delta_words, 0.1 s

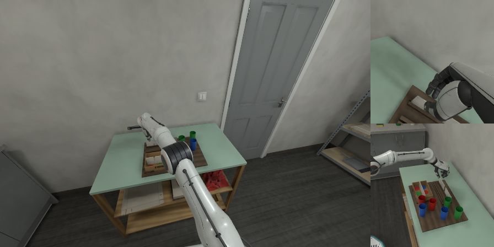R -300 653 808, -1 100 6, -21 -6 98, 17, tips 21 48 176, 34 86 178, 9 86 178, -14 57 94, -31 55 85. Camera 770, 0 54 84, 100 0 0

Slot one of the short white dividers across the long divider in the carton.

R left 1 down 1 away 3 tipaway 1 open 1t500501500i500500499r500500499l500500500
